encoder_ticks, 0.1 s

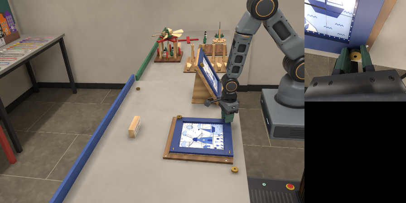R joints -7 29 140 -1 10 162, 343 32 44, 1 0 -100, 44 -90 1, 26. Torso joints 577. Base. Camera 412 1129 775, 22 -84 -50, -97 -21 -9
1972,2382,3640,2034,2163,3892,26,577,0,0,2048

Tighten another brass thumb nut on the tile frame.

1971,2382,3640,2030,2164,3971,24,577,0,0,2048
